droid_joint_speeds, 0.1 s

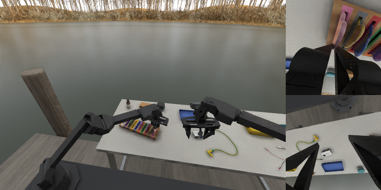R joints 53 3 89 -3 89 49, 292 -182 1040, 3 -5 -100, -7 100 -5, 66. L joints 52 47 48 -9 71 38, 455 9 902, 27 -9 -96, 28 96 -1, 5. Camera -119 14 1526, 83 13 -55, 16 -99 0

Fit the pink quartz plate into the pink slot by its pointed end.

[0.00, 0.00, 0.00, 0.00, 0.00, 0.00, 0.00, 0.00, -0.02, 0.05, -0.03, -0.10, 0.00, 0.99]
